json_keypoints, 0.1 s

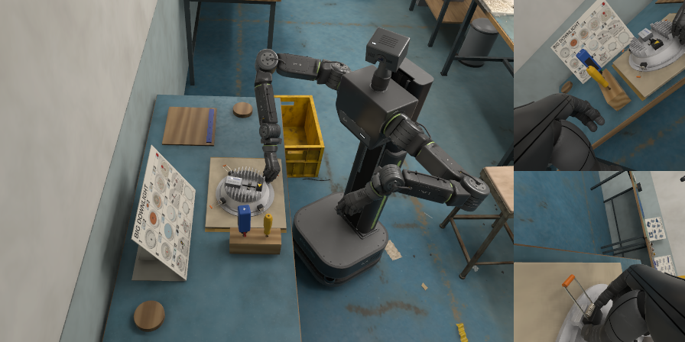R 484 -74 33, 43 2 -90, -3 100 0, 12, tips 13 21 105, 13 54 106, 5 38 53, -8 36 47, -19 35 42. L 418 330 229, 0 0 -100, -91 42 0, 53, tips 13 -7 104, 20 -72 105, 5 -72 105, -9 -34 55, -18 -32 50. Base. Camera 1214 919 1410, -38 -56 -74, -86 51 5
{"right": {"points": [433.0, -75.5, 141.6, 484.9, -89.7, 33.2, 483.9, -57.5, 33.2], "thumb": [12.5, 20.7, 104.6], "index": [12.7, 53.5, 106.0], "middle": [5.3, 37.6, 52.6], "ring": [-8.5, 35.9, 47.0], "little": [-18.8, 35.1, 42.4]}, "left": {"points": [418.3, 329.9, 349.1, 384.8, 345.4, 229.3, 450.6, 314.7, 228.9], "thumb": [13.2, -6.6, 104.3], "index": [20.0, -71.9, 105.2], "middle": [5.3, -72.0, 104.9], "ring": [-8.7, -33.9, 55.3], "little": [-18.2, -32.4, 49.6]}, "base": [0.0, 0.0, 0.000]}

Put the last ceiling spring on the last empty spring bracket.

{"right": {"points": [433.2, -75.1, 144.0, 485.2, -92.4, 35.6, 483.9, -54.1, 35.6], "thumb": [13.5, 15.7, 104.6], "index": [12.7, 60.5, 106.0], "middle": [5.3, 37.1, 53.3], "ring": [-8.5, 34.9, 48.0], "little": [-18.8, 35.1, 43.4]}, "left": {"points": [418.2, 329.8, 349.2, 384.6, 345.4, 229.4, 450.8, 314.6, 229.0], "thumb": [13.5, -5.8, 104.3], "index": [20.0, -71.7, 105.2], "middle": [5.2, -72.0, 104.9], "ring": [-8.8, -33.9, 54.5], "little": [-17.6, -32.6, 48.9]}, "base": [0.1, -0.1, 0.000]}
